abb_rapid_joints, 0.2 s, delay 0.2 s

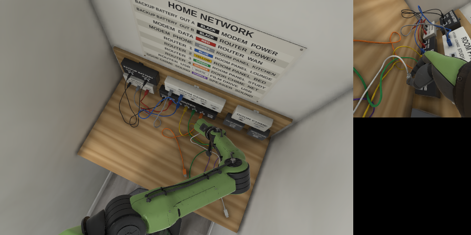R joints -52 71 76 8 43, 243 -604 890, 3 -35 -94, 94 32 -9, 2, tips 17 35 124, 16 60 126, 6 45 62, -10 44 55. Torso joints 865. Base. Camera 48 -316 2063, 26 -17 -95, -55 -84 -1
MoveAbsJ [-51.9,71.1,76.2,8.5,43.2], vmax, fine, tool0;
g_MoveTo 2.3;
Set_thumb [16.9,35.2,124.0];
Set_index [15.5,59.6,126.0];
Set_middle [6.4,45.5,62.3];
Set_ring [-10.1,43.7,55.3];
Set_torso [865.5];
Set_base [0.0,0.0,0.0];

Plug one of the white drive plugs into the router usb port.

MoveAbsJ [-42.3,62.1,61.4,30.5,20.6], vmax, fine, tool0;
g_MoveTo 0.0;
Set_thumb [19.8,63.6,111.1];
Set_index [21.3,29.4,111.5];
Set_middle [6.3,45.5,62.4];
Set_ring [-10.0,43.1,55.5];
Set_torso [866.9];
